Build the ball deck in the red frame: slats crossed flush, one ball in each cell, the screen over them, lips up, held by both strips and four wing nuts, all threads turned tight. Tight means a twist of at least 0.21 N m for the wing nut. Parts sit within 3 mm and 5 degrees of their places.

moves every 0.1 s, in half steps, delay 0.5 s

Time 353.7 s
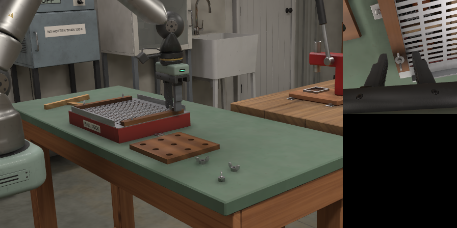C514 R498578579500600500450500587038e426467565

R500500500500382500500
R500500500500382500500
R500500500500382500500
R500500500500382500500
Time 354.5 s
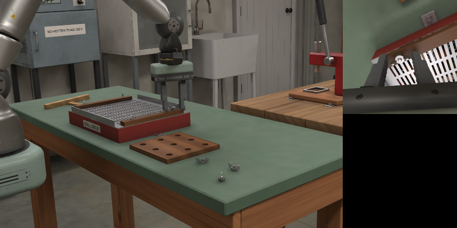C514 R498578579500600500419500442038e432463553

R500500500500382500500
R500500500500382500500
R500500500498382500500
R500500500498382500500
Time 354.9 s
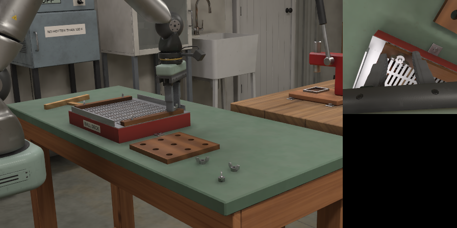C514 R498578579501600500483500401038e434463547

R500500500500384500500
R500500500500384500500e520504467
R500500500500382500500
R500500500500382500500
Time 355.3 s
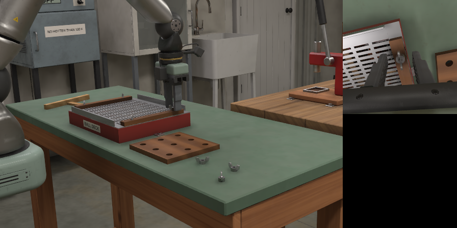C514 R498577579501600500567500426038e438463541

R500500500500382500500
R500500500500382500500
R500500500500382500500
R500500500500382500500
